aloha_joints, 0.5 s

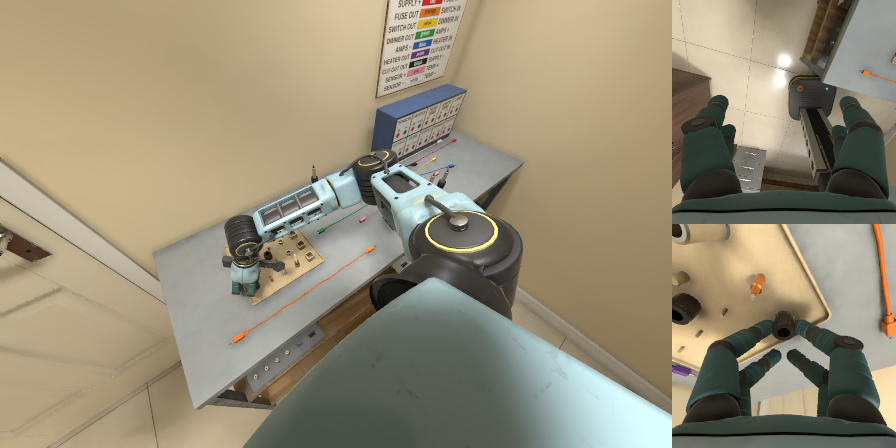R joints 66 46 -91 106 -117 64 115, 467 -128 35, 19 16 -97, -64 77 0, 19, tips 19 -17 131, 19 18 131, -19 11 129, -19 -11 129. L joints 136 67 -115 118 -67 98 -41, 391 270 327, 0 0 -100, 0 -100 0, 112, tips 19 66 131, 19 -66 131, -19 -66 131, -19 66 131. Torso joints 722. Base. Head -52 50. Camera 102 -60 619, 40 -51 -76, -78 -62 0
[2.369, 1.164, -2.007, 2.055, -1.165, 1.706, -0.720, 1.00, 0.019, 0.066, 0.131, 0.019, -0.066, 0.131, -0.019, -0.066, 0.131, -0.019, 0.066, 0.131, 1.158, 0.799, -1.590, 1.848, -2.049, 1.125, 2.011, 0.17, 0.019, -0.017, 0.131, 0.019, 0.018, 0.131, -0.019, 0.011, 0.129, -0.019, -0.011, 0.129, 0.722, 0.000, 0.000, 0.000, -0.901, 0.864]

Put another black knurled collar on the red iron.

[2.369, 1.165, -2.006, 2.056, -1.165, 1.706, -0.719, 1.00, 0.019, 0.066, 0.131, 0.019, -0.066, 0.131, -0.019, -0.066, 0.131, -0.019, 0.066, 0.131, 1.232, 1.056, -1.522, 2.054, -1.888, 1.186, 1.779, 0.02, 0.019, -0.001, 0.124, 0.019, -0.006, 0.120, -0.019, -0.005, 0.121, -0.019, 0.006, 0.121, 0.722, 0.000, 0.000, 0.000, -0.899, 0.865]
